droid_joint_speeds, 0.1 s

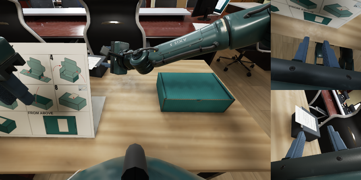R joints 113 12 -122 98 -1 -28 55, 559 126 157, 65 72 -26, 46 -9 88, 50. L joints 144 68 -104 134 125 -101 67, 275 245 214, 8 0 -100, -1 -100 0, 30. Torso joints 263. Base. Head 0 44. Camera 111 -1 395, 72 0 -69, 0 -100 0

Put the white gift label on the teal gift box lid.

[-0.50, -0.56, 0.01, -0.55, -0.18, -0.17, 0.06, 0.55, 0.00, 0.01, 0.00, 0.00, 0.00, 0.00, -0.01, 0.73, 0.000, 0.000, 0.000, 0.00, 0.00, 0.00]
